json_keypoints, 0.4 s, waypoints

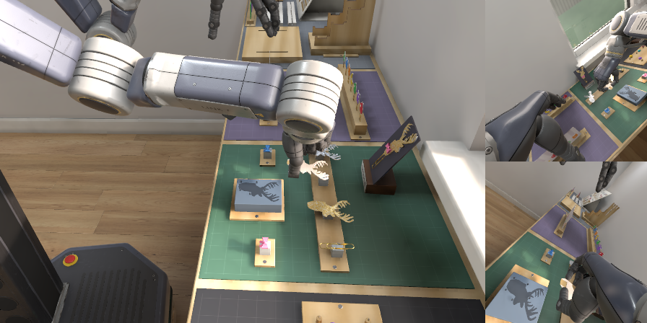R 580 -164 51, 1 5 -100, 27 96 5, 8, tips 18 30 107, 18 61 108, 6 43 70, -10 41 63, -21 40 57. L 512 53 208, 7 -17 -98, -92 36 -13, 96, tips 15 12 123, 21 -106 124, 4 -106 125, -13 -107 122, -28 -104 102. Camera 457 -671 475, 5 78 -63, 100 -9 -3
{"right": {"points": [578.6, -170.5, 170.5, 576.3, -177.8, 49.9, 583.9, -151.2, 51.4], "thumb": [17.8, 29.8, 106.9], "index": [17.8, 61.4, 108.4], "middle": [6.2, 43.5, 70.3], "ring": [-9.8, 41.0, 62.6], "little": [-21.4, 40.0, 57.0]}, "left": {"points": [503.5, 72.8, 325.9, 458.0, 73.6, 200.6, 565.1, 31.5, 215.2], "thumb": [15.0, 12.0, 123.1], "index": [21.1, -105.6, 124.2], "middle": [4.0, -106.2, 125.3], "ring": [-12.6, -106.9, 121.5], "little": [-28.2, -104.4, 102.2]}}

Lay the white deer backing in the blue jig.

{"right": {"points": [507.1, -183.2, 172.0, 501.9, -189.7, 51.6, 508.4, -165.4, 52.6], "thumb": [17.3, 31.1, 105.5], "index": [18.1, 58.6, 107.2], "middle": [6.1, 43.5, 70.6], "ring": [-9.9, 41.2, 62.5], "little": [-20.9, 39.5, 57.4]}, "left": {"points": [503.2, 72.6, 326.1, 457.9, 73.4, 200.8, 565.0, 31.3, 215.5]}}
